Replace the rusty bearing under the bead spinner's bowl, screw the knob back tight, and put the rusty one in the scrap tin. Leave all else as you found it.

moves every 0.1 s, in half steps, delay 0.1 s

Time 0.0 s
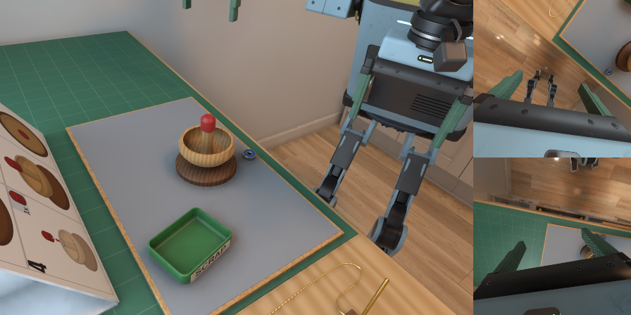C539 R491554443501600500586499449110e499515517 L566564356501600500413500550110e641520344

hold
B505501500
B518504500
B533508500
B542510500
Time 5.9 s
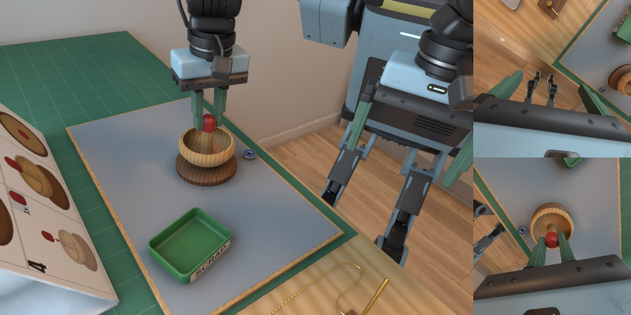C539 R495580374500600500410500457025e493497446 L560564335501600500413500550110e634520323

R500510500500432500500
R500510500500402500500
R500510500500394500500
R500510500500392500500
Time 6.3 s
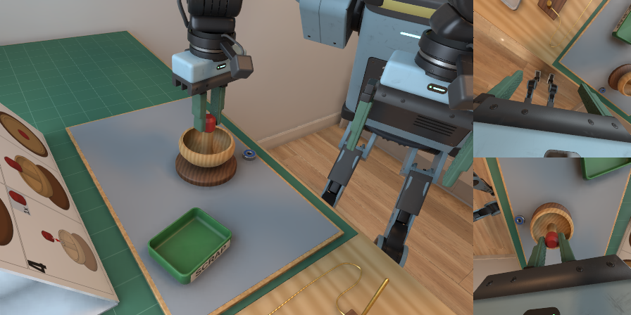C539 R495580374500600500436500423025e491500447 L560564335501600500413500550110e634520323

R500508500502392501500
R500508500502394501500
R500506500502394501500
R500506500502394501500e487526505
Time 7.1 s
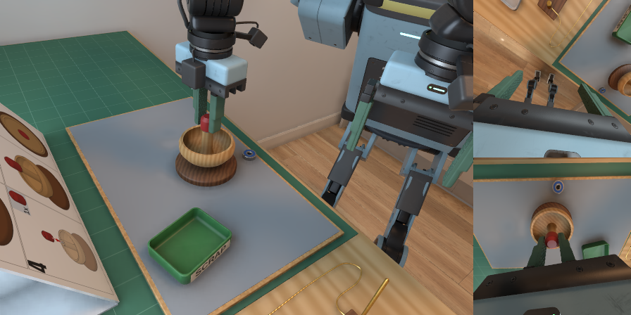C539 R495580374500600499573500432025e486509449 L560564335501600500413500550110e634520323

R499506502502394501500
R499506502504394502500
R499506502503392504500e493516501
R498506504501392503500
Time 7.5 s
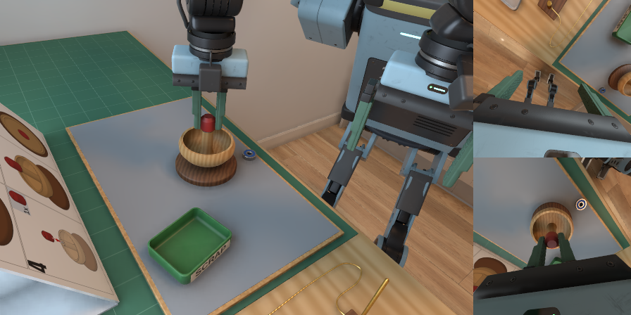C539 R496580374501600500599500515025e485511449 L560564335501600500413500550110e634520323

R498506504502394501500
R498506504502394501500
R498506504501394503500e494516504
R498506504501392503500
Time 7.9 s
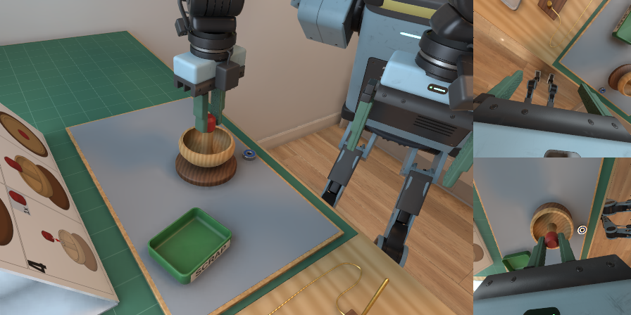C539 R496580374501600500558500581025e484514449 L560564335501600500413500550110e634520323

R496506503502392501500
R496506503500394500500
R496506503500394500500e494516504
R496506503501394503500
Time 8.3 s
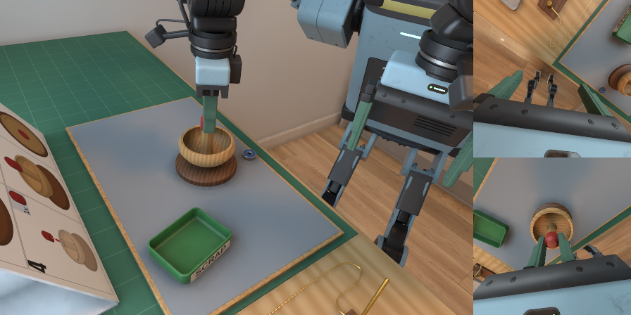C539 R496580374500600500491500600025e483516450 L560564335501600500413500550110e634520323

R496506503501394503500
R497506501502418501500
R497506501502460501500
hold
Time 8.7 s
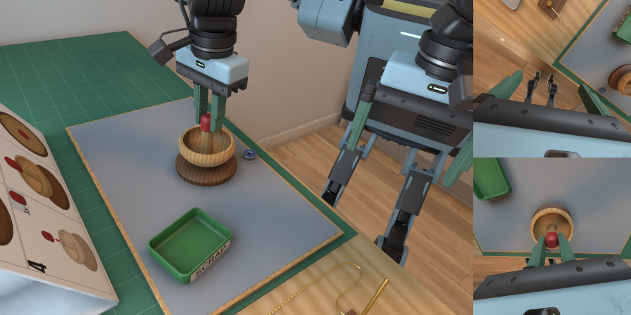C539 R496580374500600500421500561025e482518450 L560564335501600500413500550110e634519323

hold
R497506501502498501511
hold
hold
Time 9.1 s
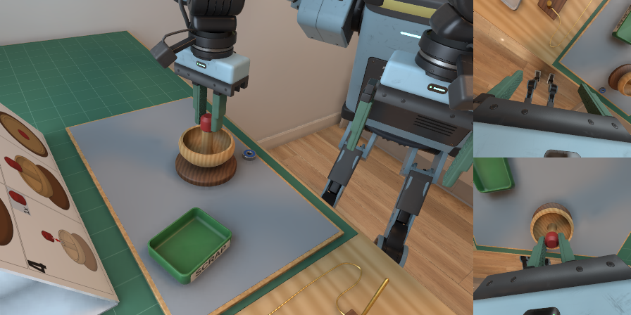C539 R496580374500600500418500557026e482518450 L560564335501600500413500550110e634520323

hold
R502500501500508500500
R500500500500548500500e498504504
R500498500498588499500
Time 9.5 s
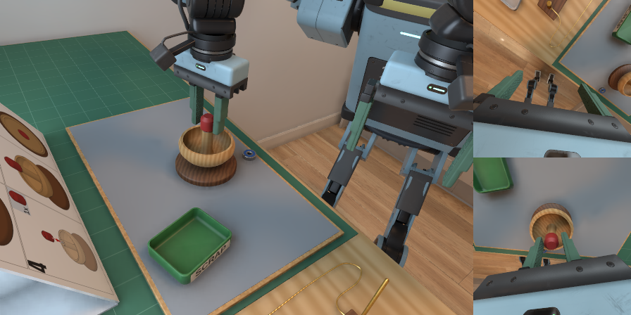C539 R496581374500600500419500559036e482518450 L560564335501600500413500550110e634519323

R500500500498606499500
R500498500500608500500
R500498500500608500500
R500500500500610500500e502494501
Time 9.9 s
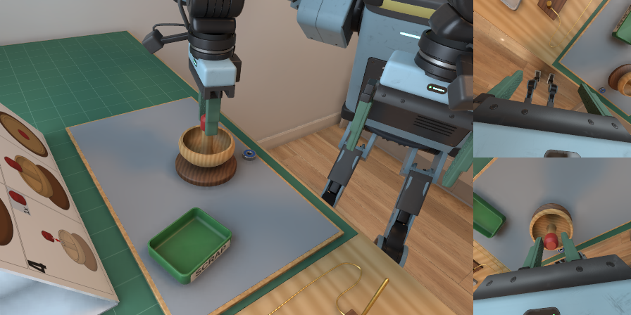C539 R496580374500600500479500598036e483517450 L560564335501600500413500550110e634520323

R500500500500610500500
R500500500500608500500
R501498498498608499500
R500500500498610499500
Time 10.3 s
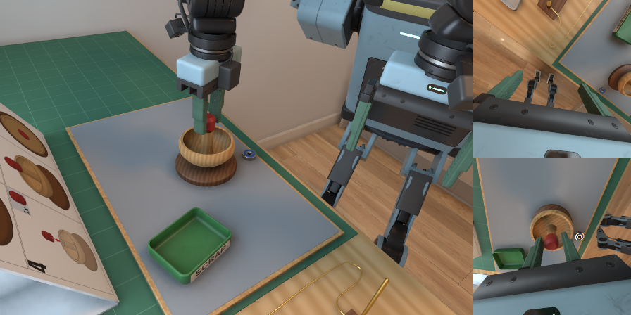C539 R495580374499600500559500581036e484515450 L560564335501600500413500550110e634520323

R500500500500610500500e503492499
R500500500500608500500
R500500500499608497500
R500500500498608499500
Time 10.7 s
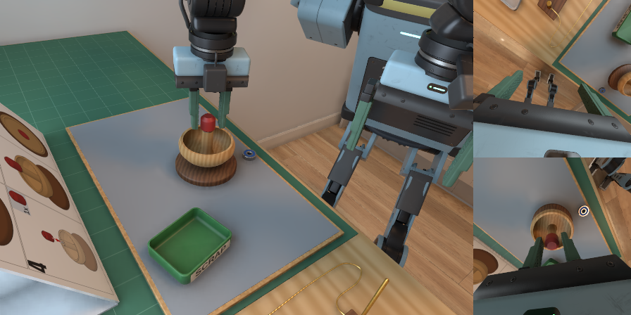C539 R496580374499600500599501511036e485512449 L560564335501600500413500550110e634519323

R500498500500608500500
R500500500500610500500
R501500498498610499500e505490498
R501500498498610499500
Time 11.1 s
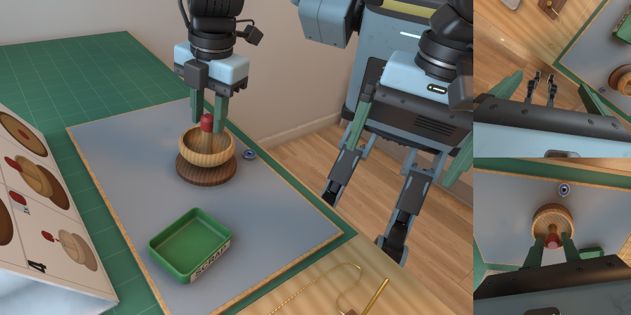C539 R495580374500600500582500442036e486508449 L560564335501600500413500550110e634519323

R500498500500610500500
R500498500500608500500
R500500500498608499500
R500500500498608499500
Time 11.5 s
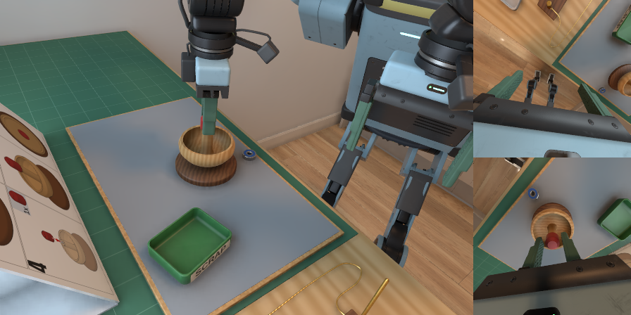C539 R495580374500600500501500400036e488504448 L560564335501600500413500550110e634520323

R500500500500608500500
R500500500500602500500
R500500500500564500500
hold
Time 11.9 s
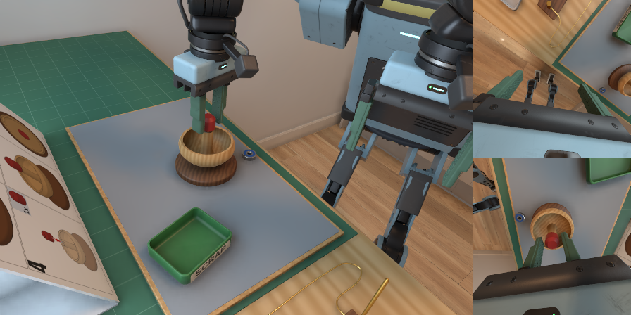C539 R495580374500600500428500430036e492499446 L560564335501600500413500550110e634520323

hold
R500500500500500500500
hold
R500500500500500500464
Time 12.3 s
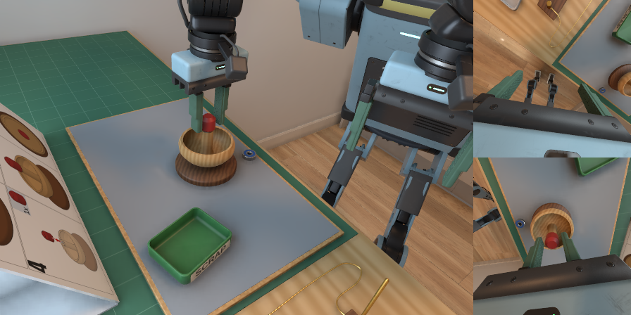C539 R495580374500600500422500438036e492498446 L560564335501600500413500550110e634520323

hold
hold
hold
R500500500500492500500
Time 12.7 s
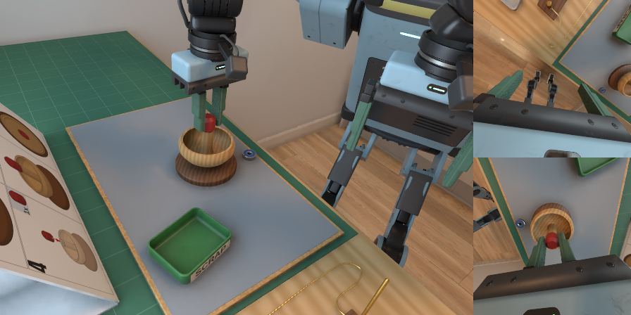C539 R495580374500600500422500438025e492498446 L560564335501600500413500550110e634520323

R500500500500454500500
R500502500500416500500
R500502500500398500500e480530508
R499504502500396500500
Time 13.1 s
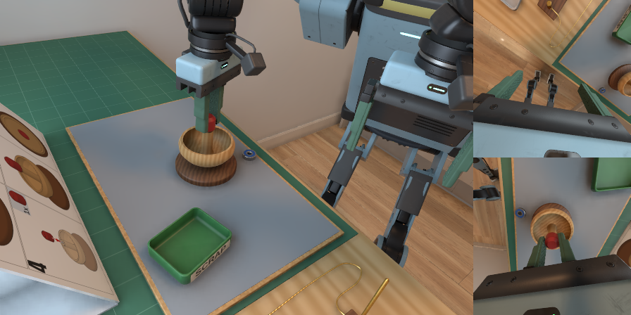C539 R495580374500600500455500411025e491501447 L560564335501600500413500550110e634520323

R499504502500394500500
R499506502502394501500
R499506502502394501500
R499506502502394501500
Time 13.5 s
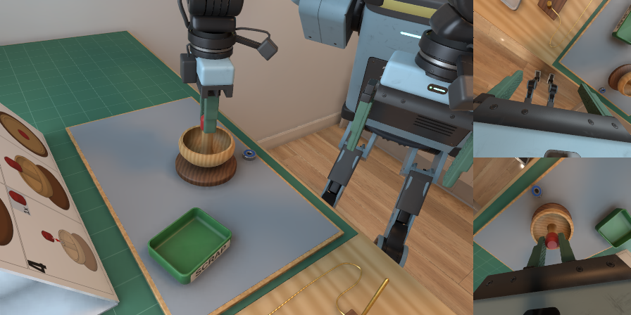C539 R495580374500600500534500406025e488506448 L560564335501600500413500550110e634519323

R499506502502396501500
R499506502502396501500e490522502
R498506504502394501500
R498506504502394501500
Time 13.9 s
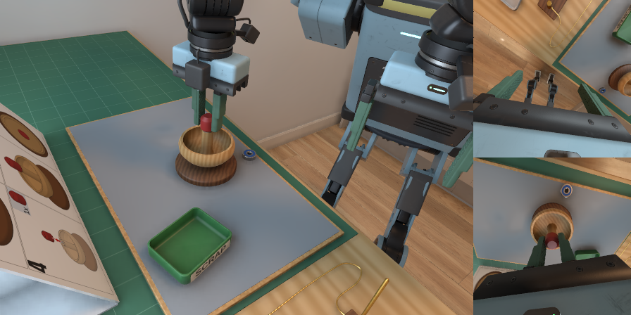C539 R496580374500600499586500450025e486509449 L560564335501600500413500550110e634520323

R498506504502394501500
R496506503501394503500
R496506503501394503500
R496506503501396503500e494518499
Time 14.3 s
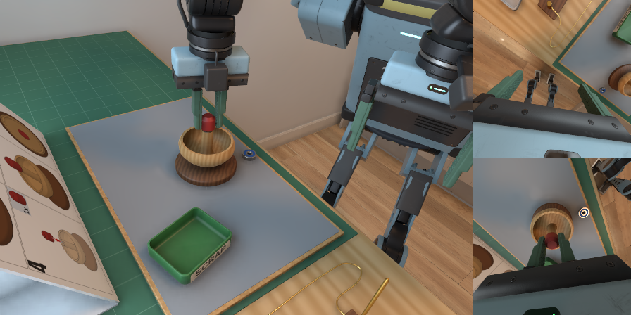C539 R496580374501600499596500528025e484512450 L560564335501600500413500550110e634520323

R496506503501396503500
R496506503501394503500
R497506501501394503500
R497506501501394503500
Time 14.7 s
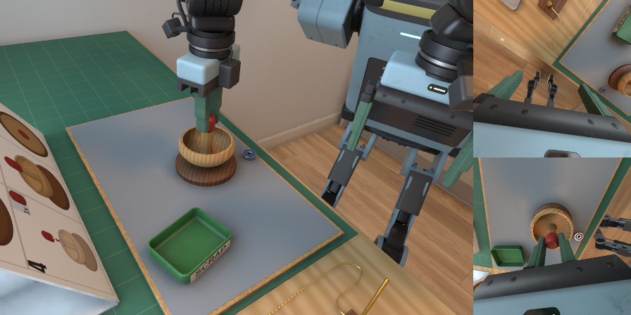C539 R496580374501600500537500593025e483515450 L560564335501600500413500550110e634520323

R497506501501396503500e495514502
R497506501501396503500
R497504501500394500500
R497504501500394500500
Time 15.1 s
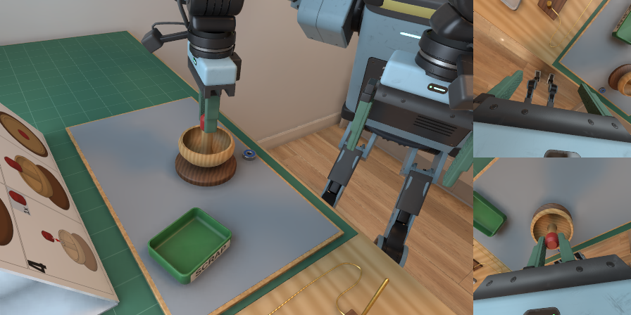C539 R496580374500600500459500591025e483517450 L560564335501600500413500550110e634520323

R497506501501394503500e496514500
R497506501501402503500
R497506501500440500500
R497506501500480500500
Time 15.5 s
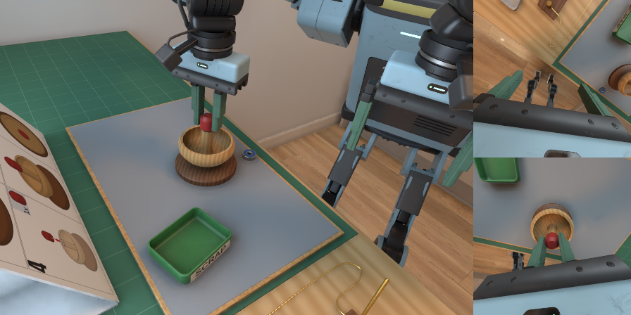C539 R496580374500600500410500544025e482519450 L560564335501600500413500550110e634519323

hold
hold
R497506501502500501511
hold
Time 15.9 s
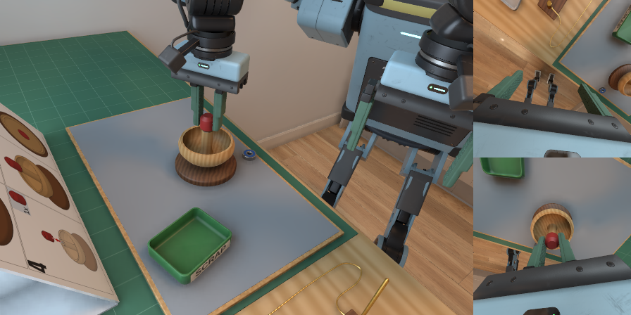C539 R495580374500600500407500535026e482520450 L560564335501600500413500550110e634520323

hold
hold
R503498499500508500500
R501498498500546500500
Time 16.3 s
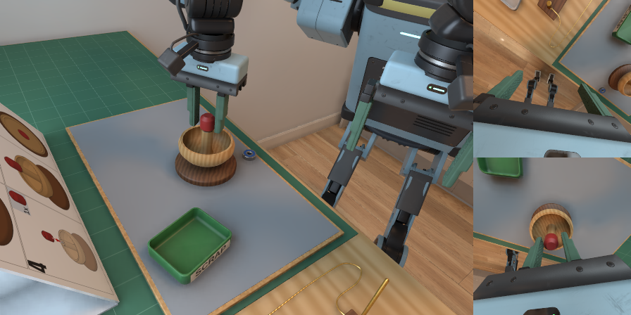C539 R495581374500600500407500536036e482520450 L560564335501600500413500550110e634520323

R500500500498586499500
R500500500498602499500e501496503
R499500502500606500500
R500500500500606500500
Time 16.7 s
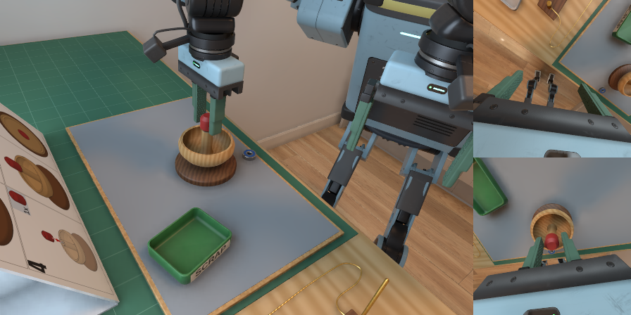C539 R495580374500600500446500584036e482518450 L560564335501600500413500550110e634520323

R500498500500606500500
R500500500500606500500e502494501
R500500500500606500500
R500500500500606500500
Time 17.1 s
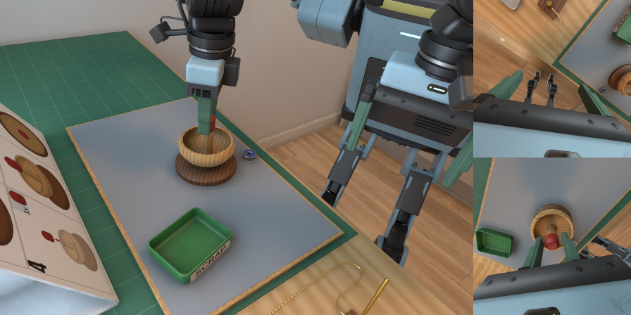C539 R495580374500600500524500597036e483516450 L560564335501600500413500550110e634520323

R500498500500606500500
R502498501498606499500
R500500500498606499500e502494501
R500500500500606500500
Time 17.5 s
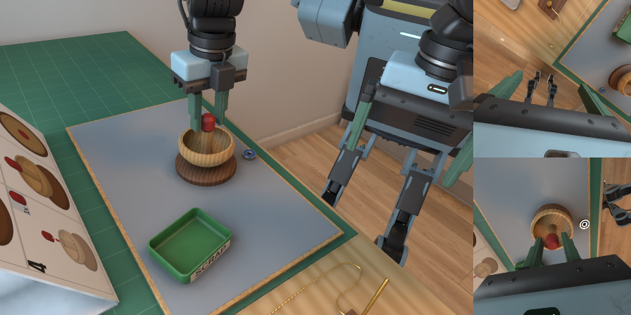C539 R495580374500600500587500550036e484513450 L560564335501600500413500550110e634520323

R500500500501606498500
R501498498498604499500
R500500500498606499500
R500500500500606500500e505490498
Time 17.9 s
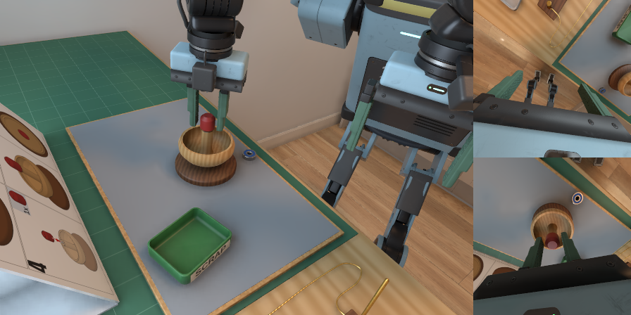C539 R495580374500600500596500472036e485510449 L560564335501600500413500550110e634519323

R500500500500606500500
R500500500500606500500
R500498500498604499500
R500498500498606499500
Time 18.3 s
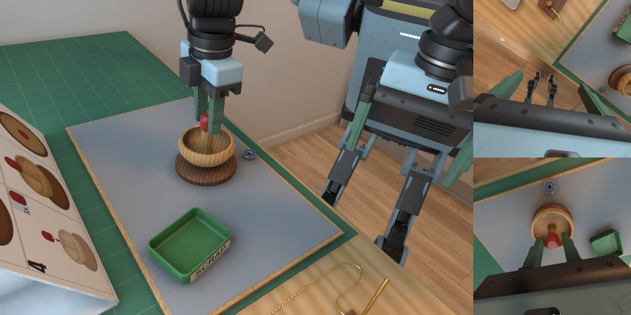C539 R495580374500600500546500411036e487507448 L560564335501600500413500550110e634520323

R502500501500606500500
R500500500500604500500
R501498498498604499500e508486497
R500500500498606499500
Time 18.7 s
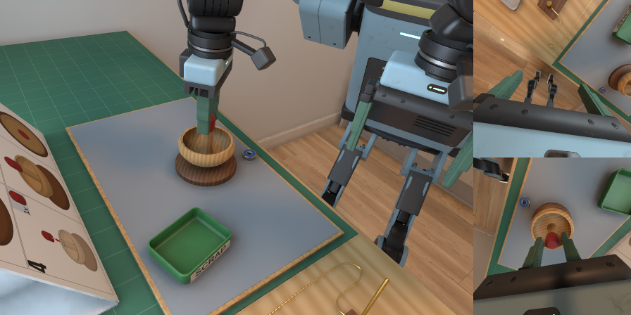C539 R495580374500600500468500405036e489503448 L560564335501600500413500550110e634520323

R500500500500598500500
R500500500500560500500
R500500500500522500500
hold
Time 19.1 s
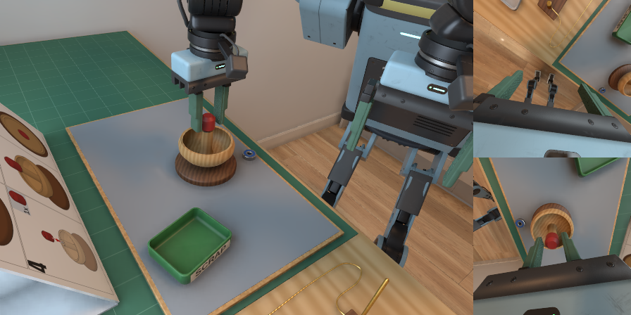C539 R495580374500600500422500437036e491499447 L560564335501600500413500550110e634520323

hold
R500500500500498500464
hold
hold
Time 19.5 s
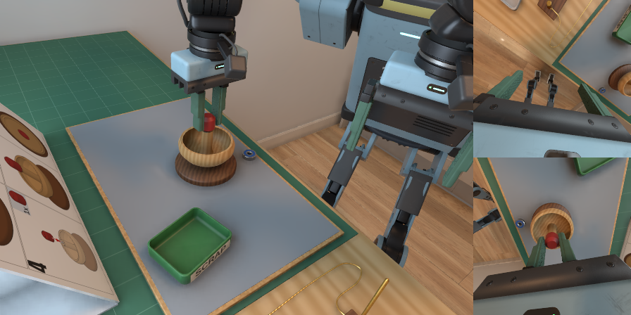C539 R495580374500600500421500438026e492499447 L560564335501600500413500550110e634520323

hold
R500500500500492500500
R500500500500456500500
R500502500500416500500
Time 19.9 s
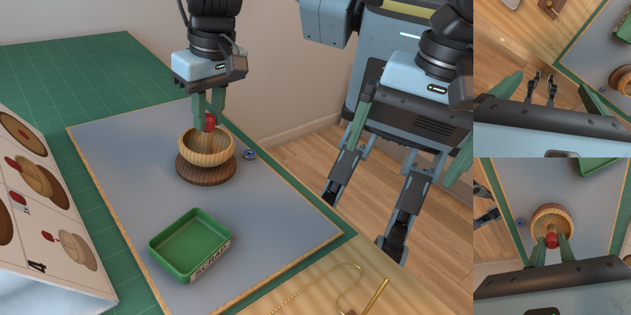C539 R495580374500600500426500433025e491499447 L560564335501600500413500550110e634520323

R500502500500398500500
R500504500500396500500
R500504500500396500500
R500506500502394501500
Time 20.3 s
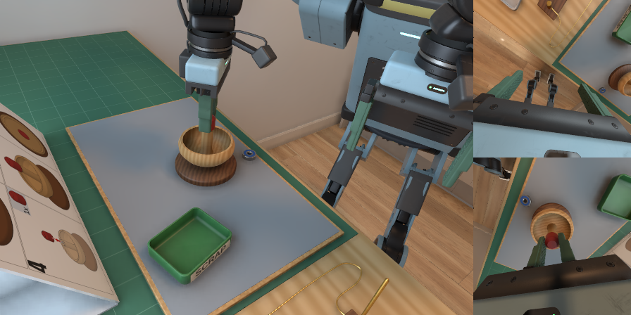C539 R495580374500600500493500400025e489503448 L560564335501600500413500550110e634520323

R500506500502394501500
R499506502502394501500e487526505
R499506502502394501500
R499506502502394501500
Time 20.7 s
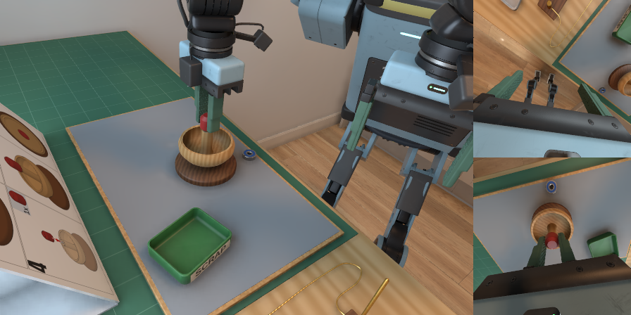C539 R495580374500600500567500426025e487508449 L560564335501600500413500550110e634520323

R499506502502394501500
R499506502502394501500
R499506502502396501500
R499506502501396503500
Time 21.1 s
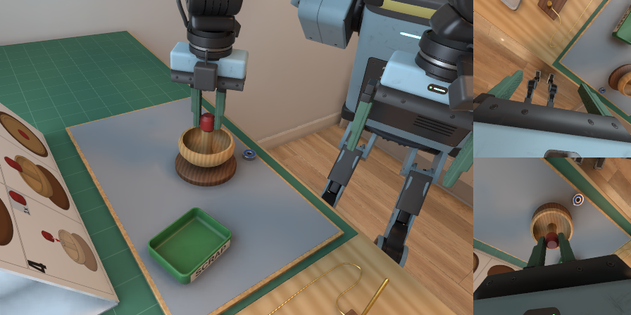C539 R495580374501600499600499497025e485511449 L560564335501600500413500550110e634520323

R498506504501394503500e493518501
R496506503501394503500
R497506501502394501500
R497506501501394503500
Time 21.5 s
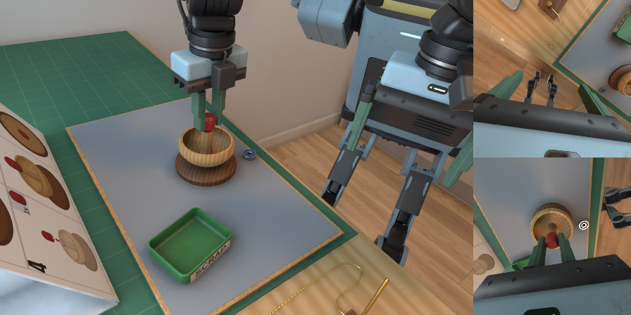C539 R496580374501600499578500563025e484514450 L560564335501600500413500550110e634520323

R497506501501394503500e494516504
R497506501501396503500
R497506501502394501500
R497506501502394501500
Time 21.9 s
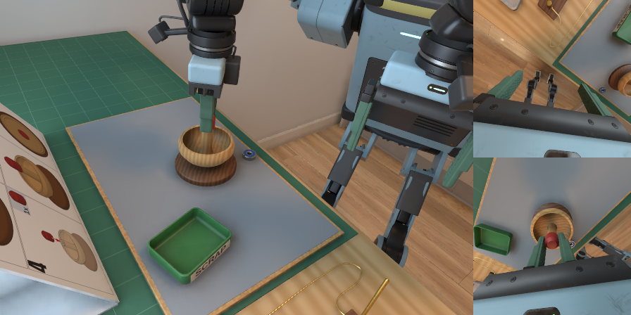C539 R496580374500600500499500600025e483517450 L560564335501600500413500550110e634520323

R497506501499394502500
R497504501499394502500e495516502
R497506501502394501500
R497506501502402501500
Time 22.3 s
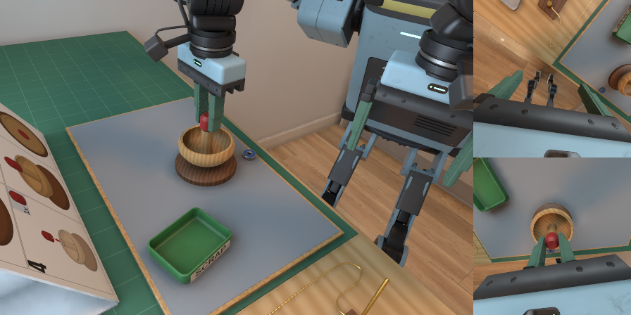C539 R496580374500600500427500568025e482519450 L560564335501600500413500550110e634520323

R497506501502440501500
hold
hold
R497506501499500502500
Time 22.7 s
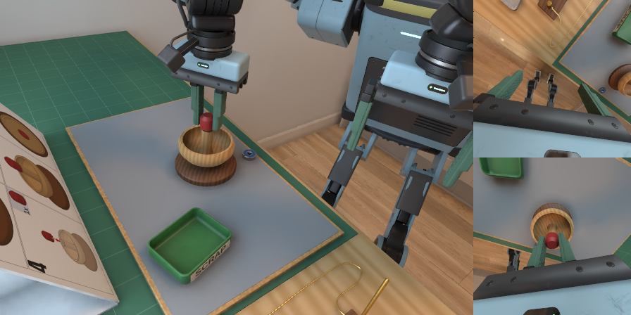C539 R496580374500600500407500537025e482519450 L560564335501600500413500550110e634520323

hold
hold
R497506501502502501511
hold
